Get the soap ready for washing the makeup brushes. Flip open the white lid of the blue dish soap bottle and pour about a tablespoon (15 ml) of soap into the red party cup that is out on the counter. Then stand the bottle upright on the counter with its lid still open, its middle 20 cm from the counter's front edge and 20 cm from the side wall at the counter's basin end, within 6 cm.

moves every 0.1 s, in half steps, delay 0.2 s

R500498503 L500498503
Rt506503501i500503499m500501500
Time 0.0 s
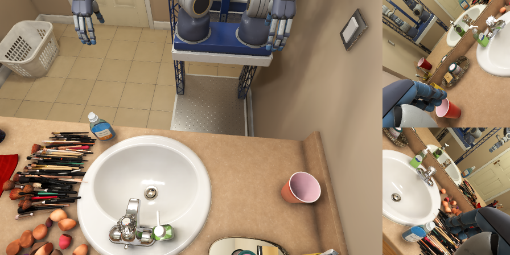C561 R427605393500600500491500400081t513490603i518589604m503590605r489590602e493526453 L553593373500600500509500600080t513510603i518411604m503411605r489410602e572528477

Rt531522501i501508497m500508499r500503499
Rt549548489i503521488m500521494r499511496
Rt543570472i504527481m500528489r497524487
Rt510575460i504523481m500525486r496526483
Rt488554469i502514486m500518486
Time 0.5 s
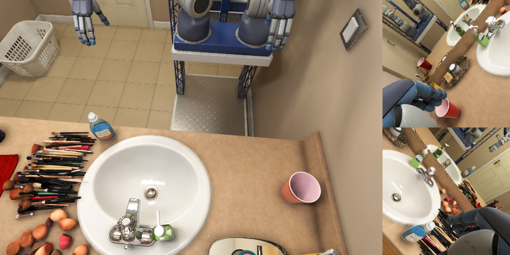C561 R427605393500600500491500400077t542508604i519597601m503599604r489594601e493526453 L553593373500600500509500600080t513510603i518411604m503411605r489410602e572528477

Ri501503497m501508493r499507493
Ri501501498m501501499
Rt494499504i501493507m500480513r500490508
Rt492491511i502485513m500432512r502452517
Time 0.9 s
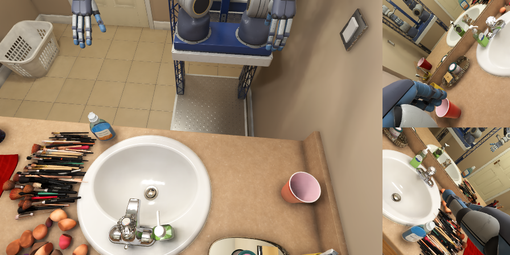C561 R427605393500600500491500400028t554582565i522619583m503626588r486619585e493526453 L553593373500600500509500600080t513510603i518411604m503411605r489410602e572528477

Rt486486513i502479514m501412478r505419495
Rt482484512i502486509m501434454r506427460
Rt485490505i500491505m501473457r503460449
Rt491496502i500494502
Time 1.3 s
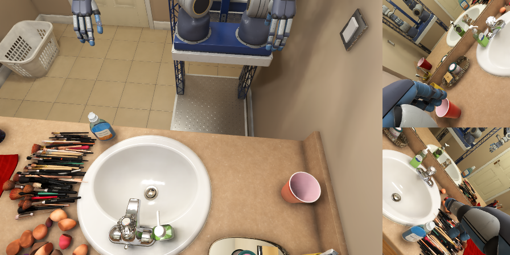C561 R427605393500600500491500400000t543577575i524604596m504560600r488571601e493526453 L553593373500600500509500600080t513510603i518411604m503411605r489410602e572528477

Rt497498499i500496501m500500494
Rt500498500m500500495r500501496 Lt500499500i500501500m500501500r500501500
R500502500500500497500i500499500 L491502496499500502500t500496501i500505501m500505500r500505500
R497506498500502493500t500498500 L478506486497500508500i500506501
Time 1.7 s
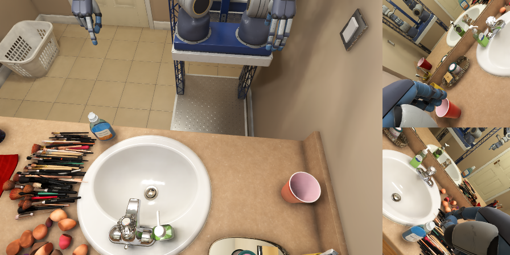C561 R427605393500600500491500400000t528568580i524593602m505533557r491531551e493526453 L553593373500600500509500600080t513510603i518411604m503411605r489410602e572528477

R494514495500504487500t499499500 L457512473495502514500t500496501m500505500r500505500
R490520493499504482500 L437518461492502517500t500490502i500505501m500501500
R488526489498506476500 L423522453491502518500t500497501i500501500
R487530488497508473500 L417524448490504523500t500500499i500499500m500501500
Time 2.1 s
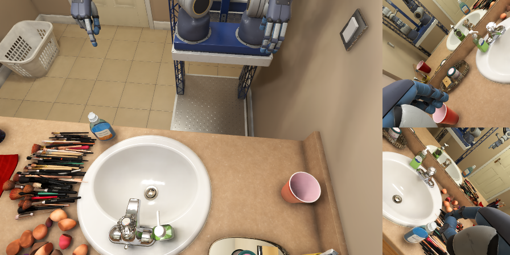C561 R427606392505600500490501401000t528566579i525592602m505533554r491532549e490526451 L547595370495600498510502600078t513507604i518417605m503415605r489415602e571527473

R487532488497508470500 L414526448491504526500t500503499
R487534488497508470500 L411528452491502526500
R487530490496506475500 L421526462492500521500
R489524492497504480500 L436524472494500518500
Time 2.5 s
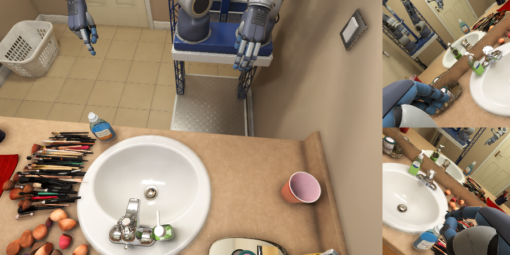C561 R425613389525597497485501401000t527565579i525592602m505533554r491532549e479529446 L529600359479598493511509599074t513503605i518417606m503416605r490416602e569525458

R492520494499504482500 L447520478497500518500
R492518494499506482500 L447520481497500518500
R491520496499506482500 L439524482496498519500
R491524496497506480500 L432528484496498522500e465510449
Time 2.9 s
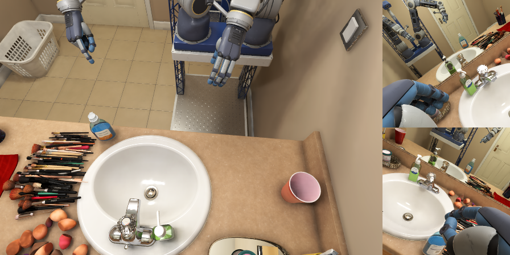C561 R423619386540591494481502402000t527565579i525592602m505533554r491532549e469533441 L513605351465593490509514599075t513504604i518417606m503417605r490417602e566525444

R489528494497506478500 L425532484496498522500e459514445
R488530493496506475500 L416538485498496526500e455520437
R486534492496508472500 L414546486499494532500e447528431
R485536494494508471500 L409552492498494533500e440534430
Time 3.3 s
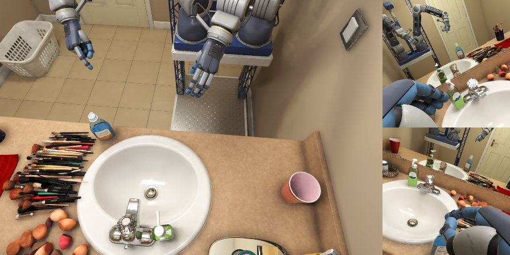C561 R421624385554584491477504403000t527565579i525592602m505533554r491532549e460538438 L498611347451586488506518598075t513504604i518417606m503417605r490417602e559528433

R484534495494508471500 L410556498501490533500e437542431
R484534498496508472500 L414560506502488534500
R487536498496508472500 L418566514502488534500
R487536498494510471500 L423570520502486534500
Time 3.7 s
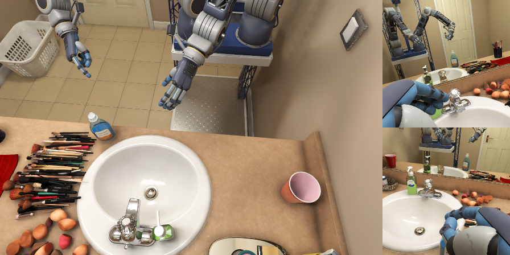C561 R418631383570570484473505404000t527565579i525592602m505533554r491532549e448547436 L478622345433573485496517598075t513504604i518417606m503417605r490417602e546535419

R486536499494510471500 L430574527504482535500
R486536502493508472500 L440578537505480534500
R486538502493508472500 L447584541505480531500
R488538503493510472500 L450586540504480528500
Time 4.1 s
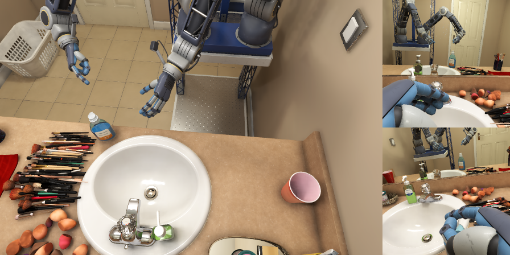C561 R415639382582553477468508406000t527565579i525592602m505533554r491532549e438557435 L460637349419554478481511598075t513504604i518417606m503417605r490417602e531548406

R486538505493510472500 L449582532502482524500
R488536506491508471500 L445576517502488517500
R487536508492508474500 L441568499502492511500
R490532507494508478500 L441558486
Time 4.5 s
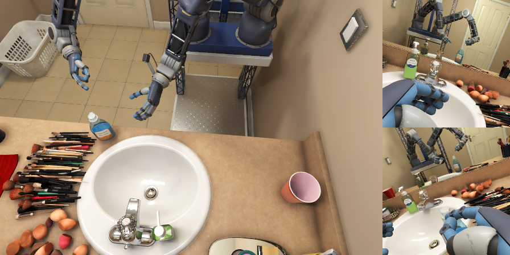C561 R412647382589533469463510407000t527565579i525592602m505533554r491532549e428569436 L449655356413538467466503594075t513504604i518417606m503417605r490417602e514567400

R494524505496506482500 L449548482
R498516503495504486500 L461534486
R498508503496502492500 L477520490
L491506496
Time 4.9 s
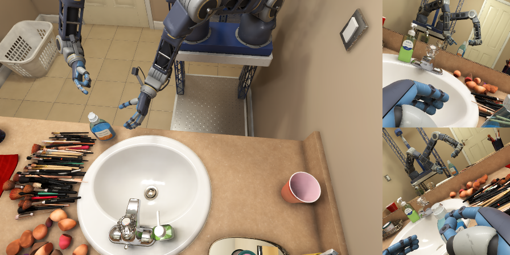C561 R409654383591516463461512409000t527565579i525592602m505533554r491532549e422580438 L436669354413534465462500593075t513504604i518417606m503417605r490417602e504584398

hold
R503498502
hold
hold
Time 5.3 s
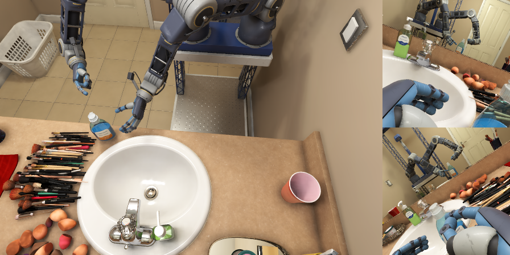C561 R409655383592512462460512409000t527565579i525592602m505533554r491532549e420583439 L432672353413534465463500593075t513504604i518417606m503417605r490417602e503588398

hold
R503496502 L503496502
hold
R503496502 L503496502
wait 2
R507498488 L486504495t500495500i500504500m500505500r500505500
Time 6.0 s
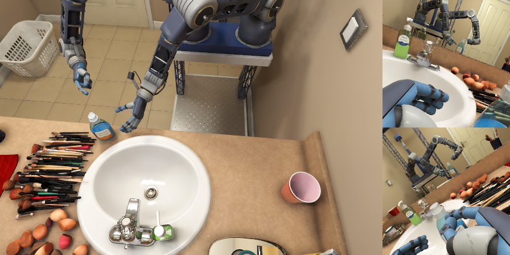C561 R409655383592512462460512409000t527565579i525592602m505533554r491532549e421582439 L433671353413534465463500593075t513504604i518417606m503417605r490417602e503587398

R513500472 L471512489i500509500
R517504463 L458516483t500495500i500504500m500505500r500505500
R520504460 L450516480t500496500i500503500m500505500r500505500
R521502458 L449510482t500496500m500501500
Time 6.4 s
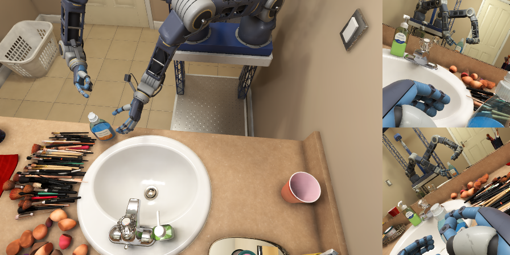C561 R410655379592512462460512409000t527565579i525592602m505533554r491532549e421582437 L428673351413534465462500593065t513500605i518423606m504421605r490421602e502590398

R520502460 L454506481t500482500i500510500m500505500r500503500
R517502463 L462502484t500494500i500502500m500502500
R513502472 L471500489t501479497i500511499m500508499
R509500484 L484498495500502500500t500507500i500497500m499500500
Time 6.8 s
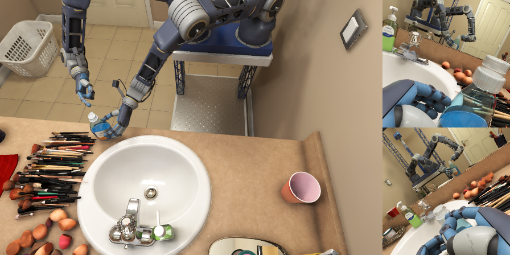C561 R414656370592512462460512409000t527565579i525592602m505533554r491532549e422583432 L417676347413534465462500593050t513490605i518428606m504425605r490425602e498598399

L496498499t500509500m500499500
Lt499515500i500494500
Lt500506499
Lt500502500
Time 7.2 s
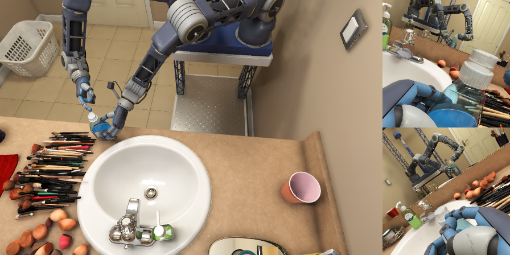C561 R415657366592512462460512409000t527565579i525592602m505533554r491532549e423584430 L414676346413534466463500593052t513492605i518427606m503427605r490425602e497602400

Lt500498500m500501500r500501500
Lt500493500i500504500m500505500r500505500
Lt500494500
Lt500495500i500504500m500505500r500505500
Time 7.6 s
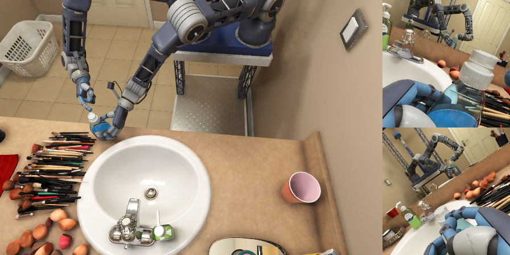C561 R415657366592512462460512409000t527565579i525592602m505533554r491532549e423584430 L414676346413534466463500593056t513495604i518426605m504427605r490426602e497602400

Lt500495500i500504500m500505500r500505500
Li500505500m500505500r500505500
Lt500496500i500505500m500505500r500505500
Lt500496500i500505500m500505500r500505500
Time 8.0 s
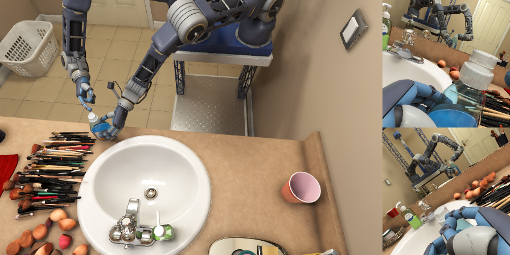C561 R415657366592512462460512409000t527565579i525592602m505533554r491532549e423584430 L414676346413534466463500593043t513488604i518431605m504434605r490433602e497602400

Li500505500m499500500r500505500
L502502501t500501500i500505500m500499500r500501500
L502508501t500499500i500501500m500501500
L500508503t501481496i500510498m500506499r500503499
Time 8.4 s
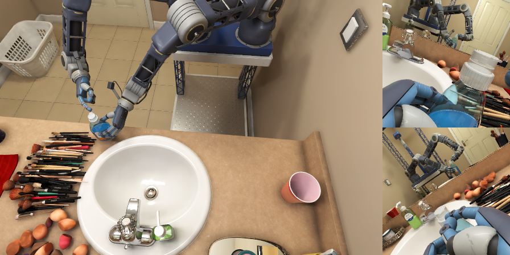C561 R415657366592512462460512409000t527565579i525592602m505533554r491532549e423584430 L414676346413534466463500593037t513486605i518437606m503436605r490437602e497602400

L500504503t503465489i499518495m500511497r500505499
L503504502t504457481i499525491m500514495r500507499
L503506502
L503510502t504458481i499526491m501515495
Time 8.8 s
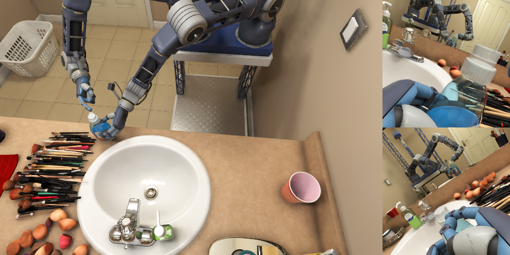C561 R415657366592512462460512409000t527565579i525592602m505533554r491532549e423584430 L414677346413534465463500593034t514484604i518438605m503438605r490437602e497603400

Lr500507498
L502510504i500526491
L502512504t502458480
hold
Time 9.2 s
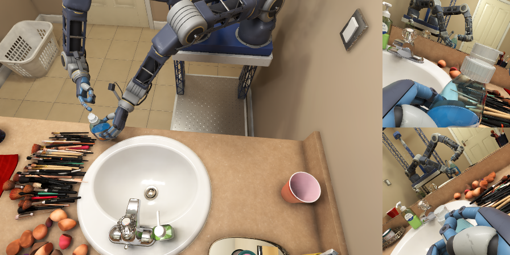C561 R415657366592512462460512409000t527565579i525592602m505533554r491532549e423584430 L414678345412533465463501593033t515484604i516438605m503438605r489439602e497604400

hold
hold
R505496494501500498500
R505496486
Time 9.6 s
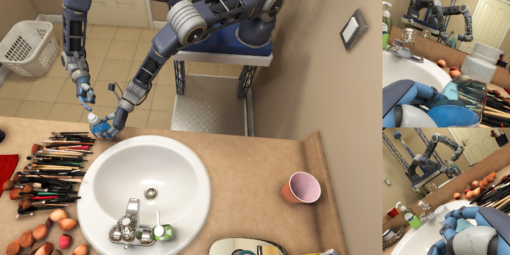C561 R415657366592512462460512409000t527565579i525592602m505533554r491532549e423584430 L414678345412533465463501593033t515484604i518438605m504438605r489439602e497604400

R506498485
R507498488
R507496490
R506496495
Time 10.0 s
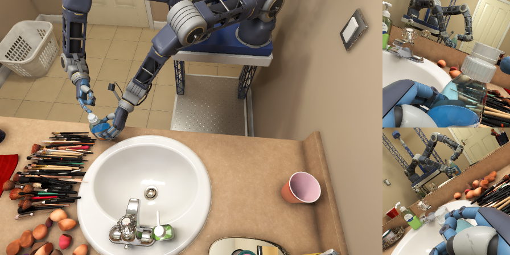C561 R416657363592512462460513409000t527565579i525592602m505533554r491532549e423584429 L414678345412533465463501593033t515484604i518438605m504438605r489439602e497604400

R504492498 Lt500458480m500514496r501506499
R504490498
R504488498
R504486495i501499501
